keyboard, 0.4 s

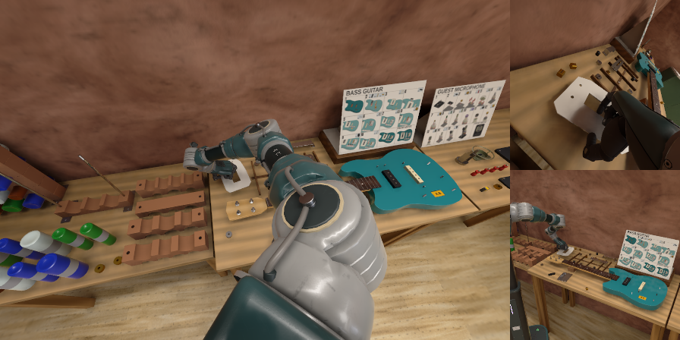R -139 732 512, 0 100 0, 91 0 42, 24, tips 17 20 107, 17 74 108, 6 44 69, -10 41 61, -21 40 55. Base. Head -57 53. Camera 768, 0 80 60, 100 0 0

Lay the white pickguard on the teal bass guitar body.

> a1 r75 s1 x15 thumb 0 3 0 index 0 -3 -1 middle 0 0 -1 ring 0 1 -2 little 0 0 -1
